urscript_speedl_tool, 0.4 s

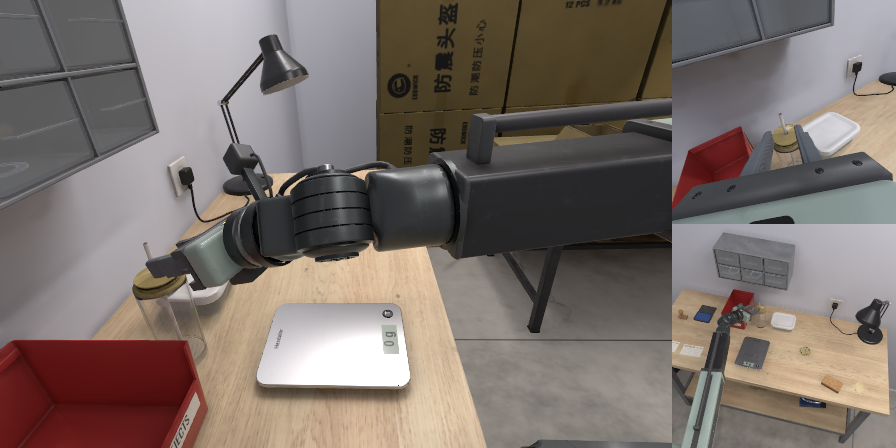R -225 239 382, -83 39 41, 44 0 90, 36. Camera 439, -3 47 88, 100 6 0

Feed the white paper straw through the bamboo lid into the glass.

speedl(in_tool([-0.006, 0.003, -0.146, 0.01, 0.19, 0.00]), a=5)
rq_move(171)
